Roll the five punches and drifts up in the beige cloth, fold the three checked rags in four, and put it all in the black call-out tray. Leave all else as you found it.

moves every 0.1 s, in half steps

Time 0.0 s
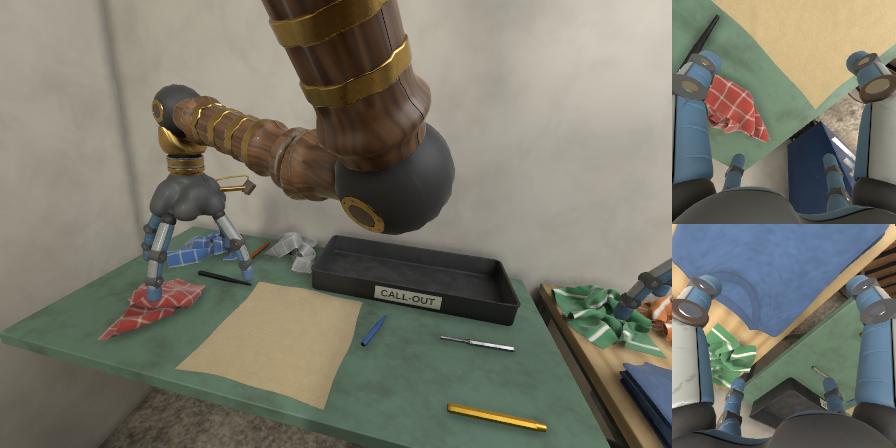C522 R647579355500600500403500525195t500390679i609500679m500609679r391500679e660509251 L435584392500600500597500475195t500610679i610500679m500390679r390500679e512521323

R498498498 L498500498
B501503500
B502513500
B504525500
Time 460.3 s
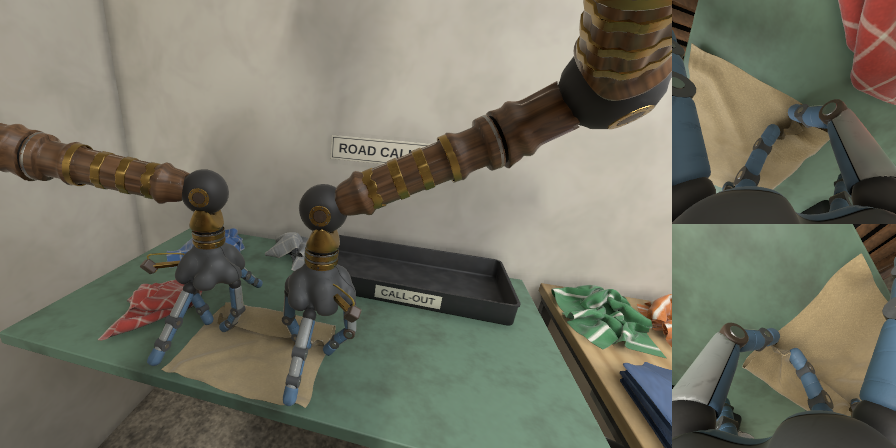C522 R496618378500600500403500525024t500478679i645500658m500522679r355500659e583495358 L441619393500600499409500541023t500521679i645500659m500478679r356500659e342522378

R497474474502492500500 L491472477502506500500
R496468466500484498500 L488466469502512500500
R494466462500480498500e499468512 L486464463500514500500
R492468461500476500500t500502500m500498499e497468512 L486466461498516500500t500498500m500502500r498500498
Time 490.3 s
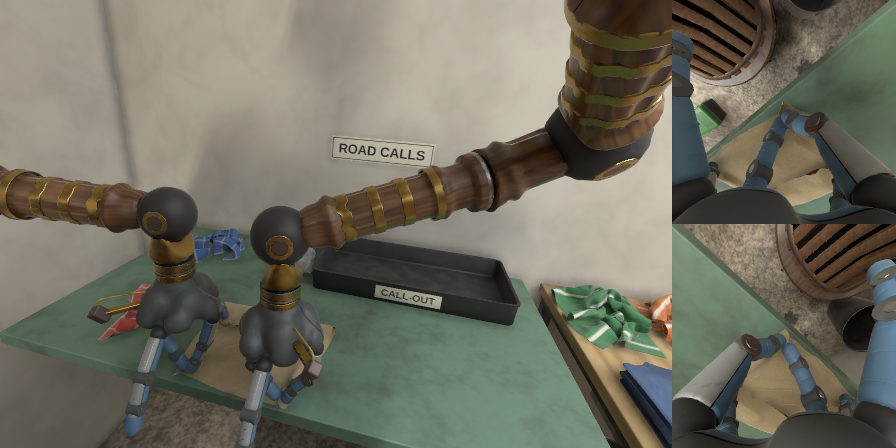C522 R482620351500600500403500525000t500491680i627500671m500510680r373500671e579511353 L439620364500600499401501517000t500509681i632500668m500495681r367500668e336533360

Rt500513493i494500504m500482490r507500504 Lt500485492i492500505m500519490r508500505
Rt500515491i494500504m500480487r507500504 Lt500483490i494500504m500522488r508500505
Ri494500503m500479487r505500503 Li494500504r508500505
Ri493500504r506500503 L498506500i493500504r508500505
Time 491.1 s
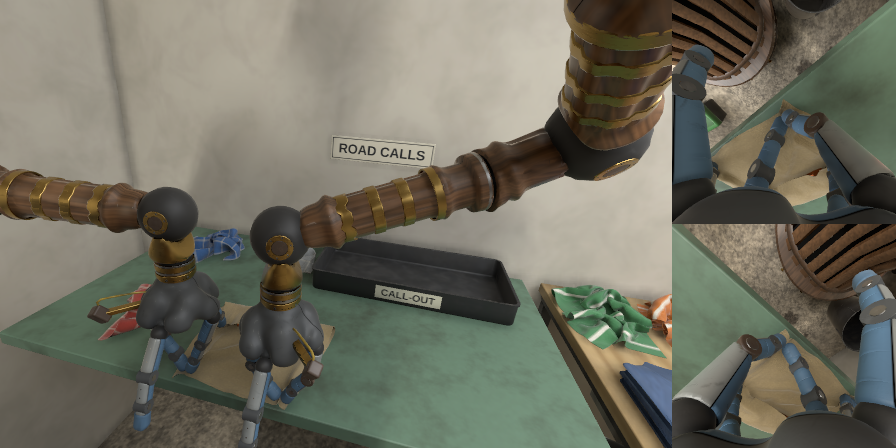C522 R482620351500600500403500525000t500491680i616500677m500509680r384500677e579511353 L439620364500600499401500517000t500509681i617500677m501496681r381500676e336533360

Lr504500501
L496504500500502502500t500485491i502500499m499519489r501500500
R500500498 L496500500500508502500t500493494i515500492m499507494r488500493
R500496500 L498496500502514502500t500503497i524500486m500494497r482500490
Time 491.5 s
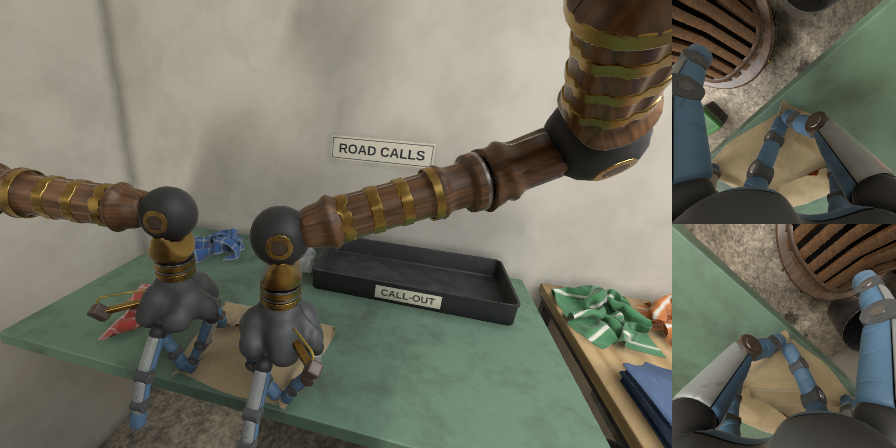C522 R482620351500600500403500525000t500491680i616500677m500509680r384500677e579511353 L438620364500600499402500521000t500510680i623500673m500495681r378500674e336532361

R498492502 L500492500502520500500t500507499i522500486m500489498r477500486
R498492500 L502488500502526500500t500501499i516500489m500494499r481500487
R498494500 L502490502500526500500t500505500i510500492m500491500r487500490
L502494502500526500500t500508500m500489500
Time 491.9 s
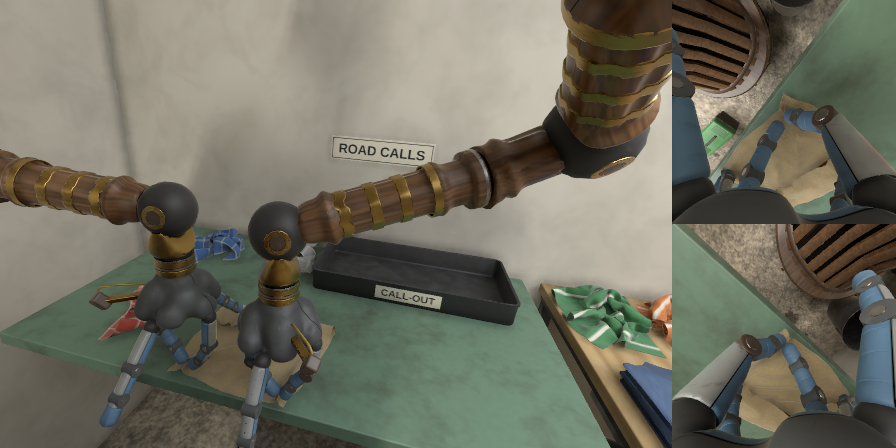C522 R482619351500600500403500525000t500491680i616500677m500509680r384500677e578511354 L438618365500600500408500539008t500514679i645500659m500487678r356500659e337528367

L500498502500526500500t500514500m500486500
R500498498 L500498500500526500500r497500497
R500498500 L500496502500526500500t500506500i502500498
L500496504500526500500
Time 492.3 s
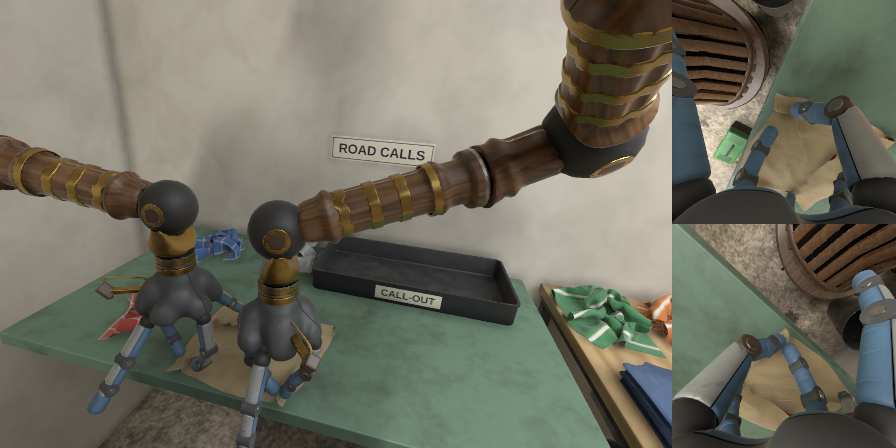C522 R482618352500600500403500525000t500491680i616500677m500509680r384500677e578510354 L438617365500600500418500557033t500527679i644500659m500474679r357500660e338523373

L502498504500526500500
R500498498 L502498504500524500500e509482523
L500498504500524500500
L500498504500522500500
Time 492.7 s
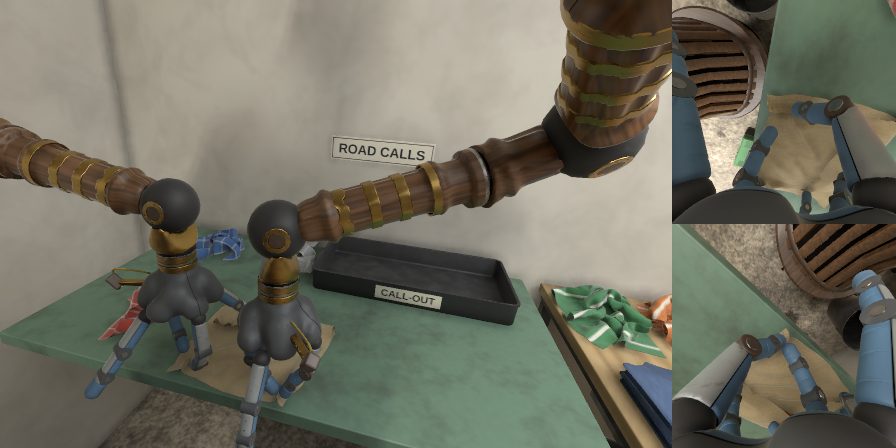C522 R481618352500600500403500525000t500491680i616500677m500509680r384500677e578510354 L438617367500600500430499572033t500527679i644500659m500474679r357500660e339518379

L500498502500518500500
L500498500500510500500
hold
L502500498
hold
R500500500
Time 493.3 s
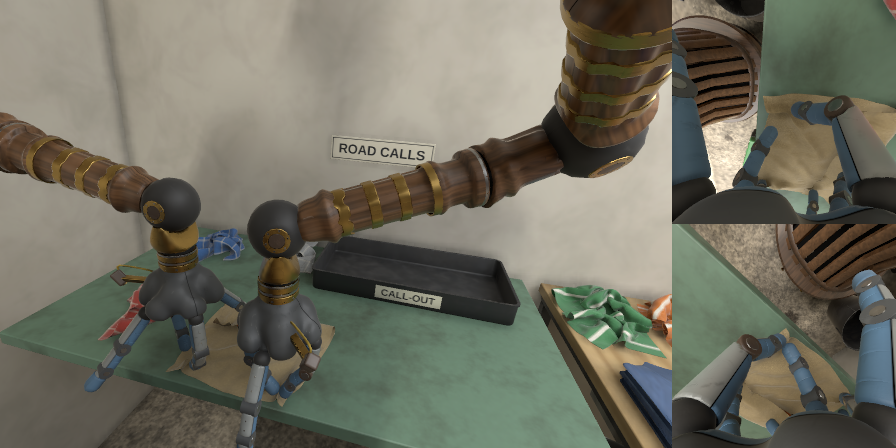C522 R481618352500600500403500525000t500491680i616500677m500509680r384500677e578510354 L438617367500600500435500576033t500527679i644500659m500474679r357500660e340515381

L500500496500496500500
L498504496500490500500
L496508496500484500500
L496510494500482500500
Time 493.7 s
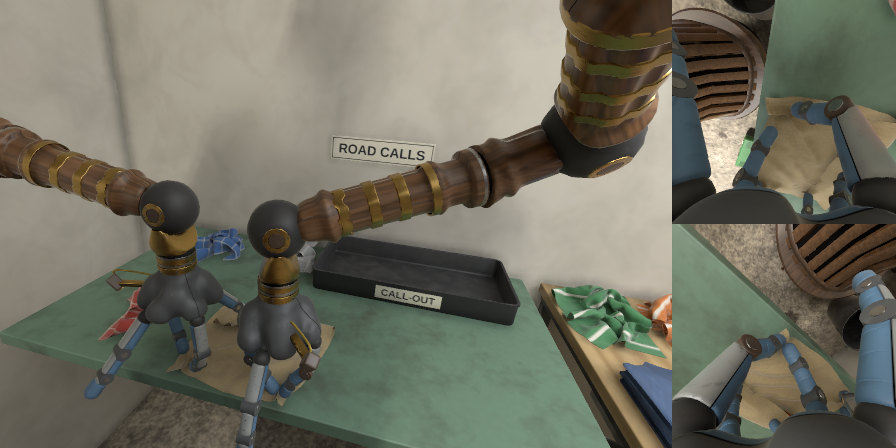C522 R481618352500600500403500525000t500491680i616500677m500509680r384500677e578510354 L438618367500600500428500570033t500527679i644500659m500474679r357500660e339517379

L498508494500482500500
L498508494500482500500
L498506496500486500500
hold
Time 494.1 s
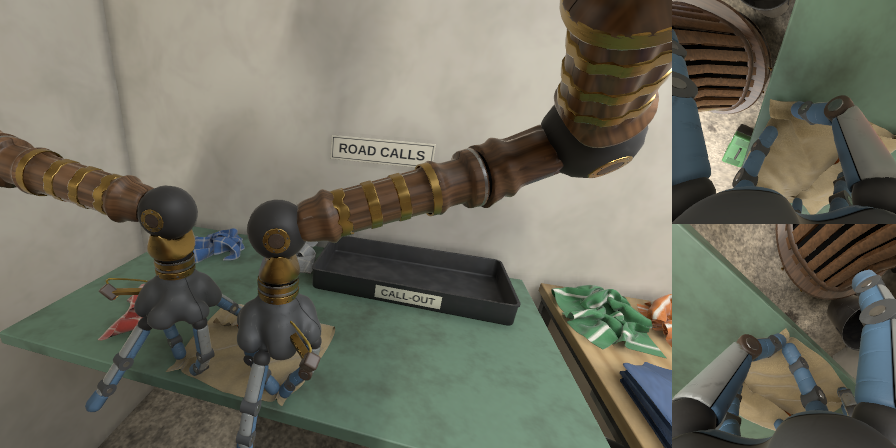C522 R481618352500600500403500525000t500491680i616500677m500509680r384500677e578510354 L437620366500600500421500561033t500527679i644500659m500474679r357500660e338521375

L500500498
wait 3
L500502498
L500504498
L500504498m500499500
L502504496
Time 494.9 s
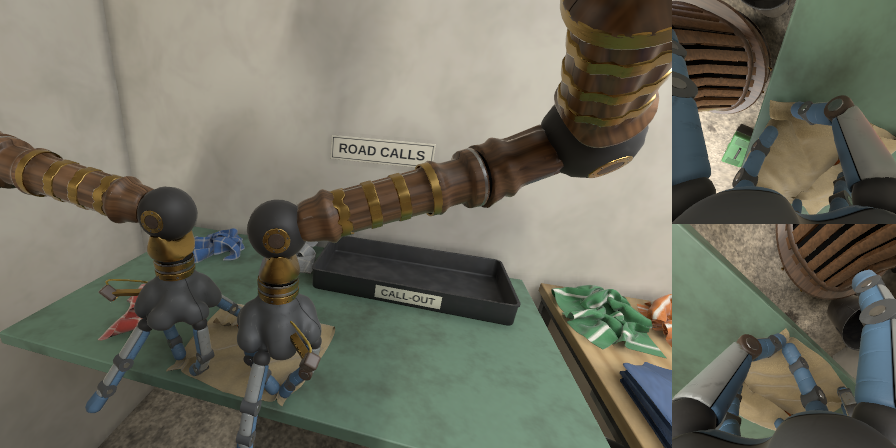C522 R481618352500600500403500525000t500491680i616500677m500509680r384500677e578510354 L437620366500600500421500561033t500527679i644500659m500474678r357500660e338521375

L506504494
L509504490m499498501
L511504491
L509504490
